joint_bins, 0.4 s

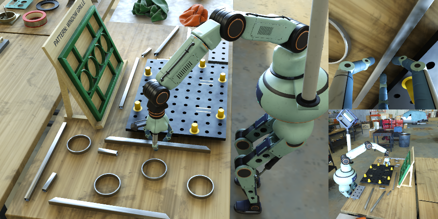R joints -40 55 65 -7 54 133, 474 412 18, 1 0 -100, 0 -100 0, 46, tips 0 -31 146, 27 15 146, -27 15 146. Torso joints 271. Base. Camera 292 1416 1098, 11 -74 -67, -99 -14 -1

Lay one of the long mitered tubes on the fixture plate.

128 128 128 128 128 128 43 128 137 128 120 123 128 136 124 128 128 128 128 128
